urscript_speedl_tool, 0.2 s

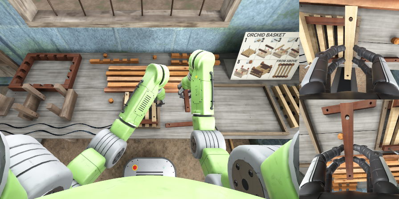R 198 660 383, -1 100 0, -100 -1 3, 15, tips 18 -16 146, 18 15 146, -18 16 146, -18 -16 146. L 23 673 338, -2 100 4, 100 2 3, 15, tips 19 15 146, 18 -16 146, -18 -17 145, -18 15 146. Base. Head 0 62. Camera 1601, 0 88 47, 100 0 0

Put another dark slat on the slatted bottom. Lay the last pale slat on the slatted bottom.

speedl(in_tool([0.000, 0.000, 0.000, 0.00, 0.00, 0.00]), a=5) # right
rq_move(254) # right
set_thumb([0.000, 0.000, 0.000]) # right
set_index([0.000, 0.000, 0.000]) # right
set_middle([0.000, 0.000, 0.000]) # right
set_ring([0.000, 0.000, 0.000]) # right
speedl(in_tool([0.001, 0.005, 0.028, -0.01, 0.00, 0.00]), a=5) # left
rq_move(254) # left
set_thumb([0.000, 0.000, 0.000]) # left
set_index([0.000, 0.000, 0.000]) # left
set_middle([0.000, 0.000, 0.000]) # left
set_ring([0.000, 0.000, 0.000]) # left
set_base([0.000, 0.000, 0.00])
set_head([0.00, 0.00])
